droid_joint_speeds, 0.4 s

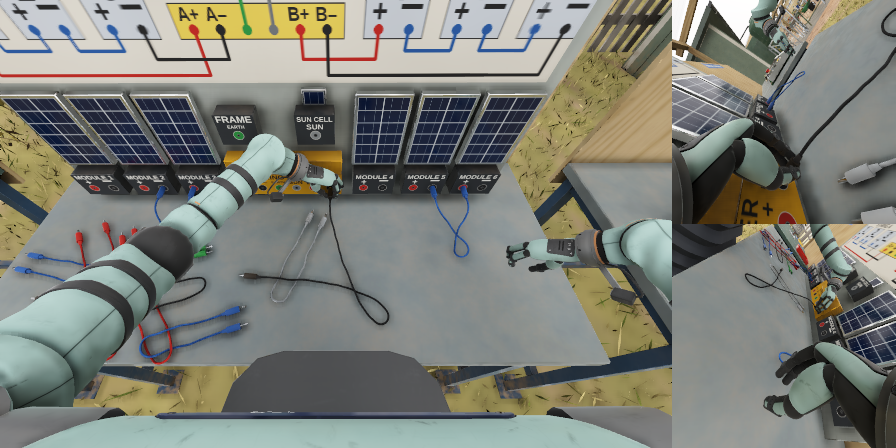R joints -9 62 2 104 111 -74 -46, 343 -410 89, 13 -6 -99, 42 91 0, 26, tips 13 20 105, 18 59 105, 4 59 105. L joints 50 16 -34 54 102 -70 -57, 553 12 82, 19 -21 -96, 0 98 -21, 8, tips 12 -27 105, 17 -48 106, 3 -48 105. Torso joints 391. Base. Head 0 54. Camera 72 -2 632, 57 0 -82, 0 -100 0

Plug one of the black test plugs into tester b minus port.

[0.00, 0.00, 0.00, 0.00, 0.00, 0.00, 0.00, 0.67, 0.000, 0.000, 0.000, 0.000, 0.000, 0.000, 0.000, 0.000, 0.000, 0.02, -0.02, 0.01, -0.06, 0.01, 0.00, -0.04, 1.00, -0.003, 0.045, 0.016, 0.002, -0.031, 0.014, -0.001, -0.014, 0.007, 0.000, 0.000, 0.000, 0.000, 0.00, 0.00]
